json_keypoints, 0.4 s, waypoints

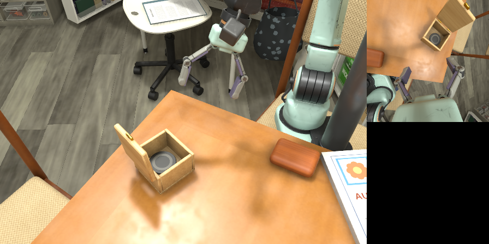R 240 145 876, 34 28 -90, 94 0 35, 80. Camera 262 569 1252, 4 -68 -73, -100 -1 -4
{"arm": {"points": [200.0, 111.0, 983.8, 193.5, 145.0, 858.5, 287.5, 144.8, 893.7]}}

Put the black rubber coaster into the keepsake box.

{"done": true}
